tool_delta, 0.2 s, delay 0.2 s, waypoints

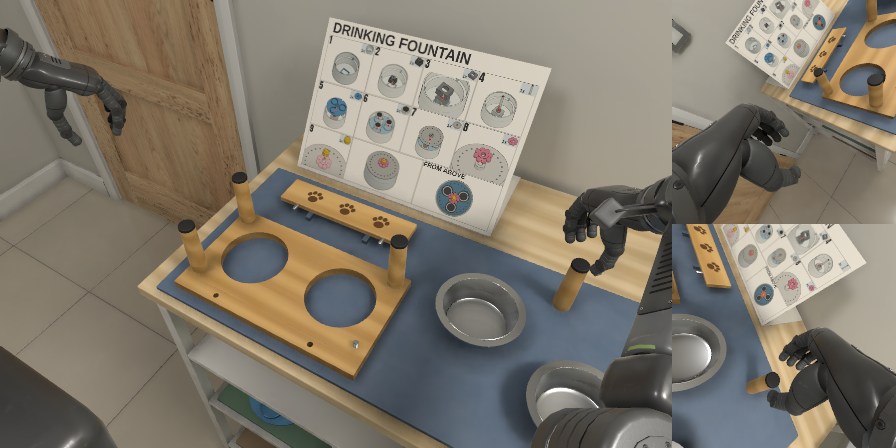R 340 543 471, -1 100 -1, -17 0 99, 46, tips 15 16 124, 21 77 125, 4 77 126, -13 78 122, -28 80 109. L -397 467 672, 0 100 -1, -87 0 -49, 46, tips 15 -16 124, 21 -77 125, 4 -78 125, -12 -78 122, -27 -80 109. Base. Camera 681, -2 71 70, 100 2 0

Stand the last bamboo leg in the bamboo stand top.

R499500500500499500499t500500500i500501500m500501500r500500500l500500500 L500501500500499499501t500500500i500500500m500500500r500500500l500500500 B500500500
